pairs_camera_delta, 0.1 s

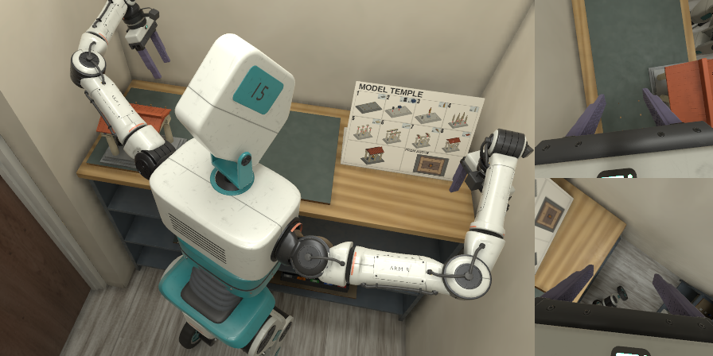R 532 81 1099, 7 59 81, 26 77 -59, 128. L -370 -389 1451, 27 63 73, -19 78 -60, 80. Base. Camera 2030, 2 -61 -79

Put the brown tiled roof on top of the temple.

done
